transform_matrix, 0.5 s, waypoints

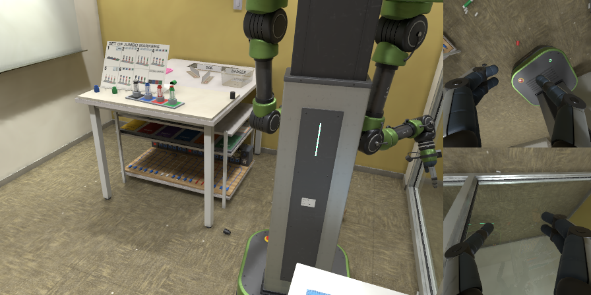R 243 -518 670, 17 -40 -90, 98 0 19, 80, tips 0 -49 146, 12 48 147, -12 48 147. L 377 -10 673, 0 0 -100, -70 -71 0, 62, tips 0 40 146, 12 -39 146, -12 -39 147. Base. Camera -1214 69 1437, 87 20 -45, 23 -97 2
right matrix: 0.078 0.982 0.172 0.243 0.917 -0.002 -0.400 -0.518 -0.392 0.189 -0.900 0.670; gripper: 0.080; thumb: 0.000 -0.049 0.146; index: 0.012 0.048 0.147; middle: -0.012 0.048 0.147
left matrix: 0.711 -0.703 -0.002 0.377 -0.703 -0.711 0.002 -0.010 -0.003 0.000 -1.000 0.673; gripper: 0.062; thumb: 0.000 0.040 0.146; index: 0.012 -0.039 0.146; middle: -0.012 -0.039 0.147
base: 0.000 0.000 0.000

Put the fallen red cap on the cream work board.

right matrix: 0.078 0.982 0.172 0.243 0.916 -0.002 -0.400 -0.518 -0.393 0.189 -0.900 0.548
left matrix: 0.711 -0.703 -0.002 0.377 -0.703 -0.711 0.003 -0.010 -0.003 -0.001 -1.000 0.551
